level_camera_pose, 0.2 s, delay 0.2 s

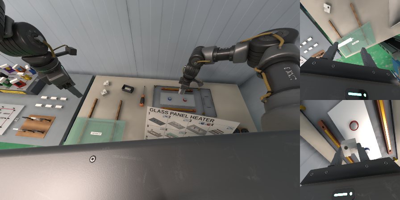R 242 617 436, 0 100 0, -38 0 -93, 42. L -324 352 255, 0 100 0, 67 0 -74, 70. Base. Camera 1550, 0 87 49, 100 0 0
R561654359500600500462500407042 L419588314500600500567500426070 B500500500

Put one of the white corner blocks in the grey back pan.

R586654367501600500481501402032
